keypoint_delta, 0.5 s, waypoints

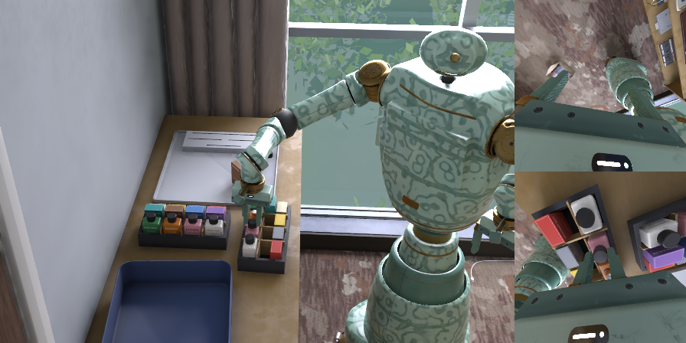R -16 1242 1538, -1 100 1, -97 -1 22, 26. L 591 1135 1248, 0 100 0, -66 0 76, 110. Base. Camera 1352, 0 57 82, 100 0 0

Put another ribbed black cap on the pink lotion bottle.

R499503500471499471534499528 L500500500 B500500500
